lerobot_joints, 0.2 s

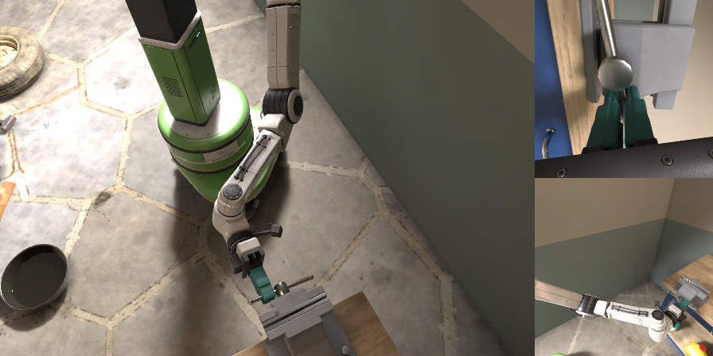R joints 69 44 28 63 61 -51 3, 548 -766 954, 71 -70 0, 15 15 98, 10. Torso joints 427. Camera 715 -994 1906, -24 46 -85, 94 34 -8
{"j1.pos": 69.3, "j2.pos": 43.7, "j3.pos": 27.7, "j4.pos": 62.7, "j5.pos": 60.6, "j6.pos": -51.0, "j7.pos": 3.4, "grip.pos": 10, "t1.pos": 426.7}

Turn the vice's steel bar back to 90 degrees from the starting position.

{"j1.pos": 69.8, "j2.pos": 41.8, "j3.pos": 23.0, "j4.pos": 66.9, "j5.pos": 59.8, "j6.pos": -48.8, "j7.pos": -17.3, "grip.pos": 0, "t1.pos": 426.6}
